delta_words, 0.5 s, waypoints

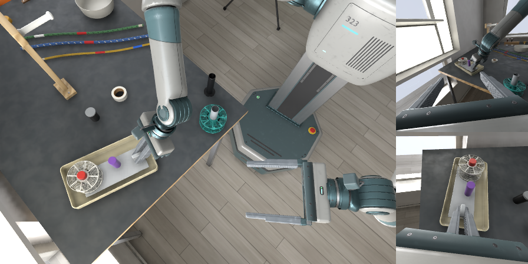R -161 758 196, -49 84 -25, -46 0 89, 12. L 156 593 77, -95 31 9, 9 0 100, 112. Camera 796, 4 93 35, 100 -4 0

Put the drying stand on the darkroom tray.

R down 13 away 1 tipleft 1 close 12 L right 0
